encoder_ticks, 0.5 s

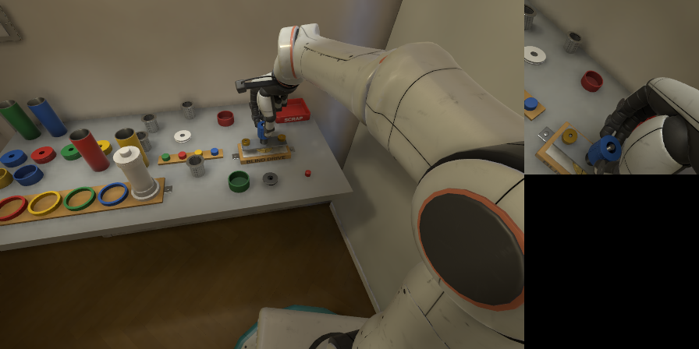R joints -18 1 103 -6 45 -22, 607 216 109, 0 0 -100, 91 41 0, 28, tips 22 41 177, 33 91 178, 8 89 178, -14 57 87, -30 57 78. Torso joints 291. Base. Camera 20 165 556, 66 7 -74, 10 -100 0
1844,2064,3220,1985,2559,1801,28,22,41,177,33,91,178,8,89,178,-14,57,87,-30,57,78,291,0,0,2048

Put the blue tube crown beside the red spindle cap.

1855,2026,3140,1941,2700,1761,13,22,55,173,32,85,176,8,80,175,-15,59,80,-30,59,73,291,0,0,2048
